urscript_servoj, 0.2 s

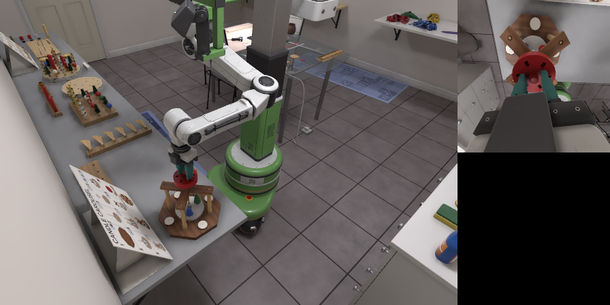R joints -99 79 94 102 -78 -89 -17, 626 332 1003, 0 -1 -100, 24 -97 0, 32. Torso joints 516. Base. Camera 952 977 1718, -48 -58 -66, -78 63 1
servoj([-1.7353, 1.3818, 1.6455, 1.7760, -1.3661, -1.5478, -0.2936])
rq_move(169)
set_torso([0.516])
set_base([0.000, 0.000, 0.0000])

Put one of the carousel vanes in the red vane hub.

servoj([-1.7345, 1.3897, 1.6358, 1.7799, -1.3757, -1.5561, -0.2960])
set_base([0.000, 0.000, -0.0003])
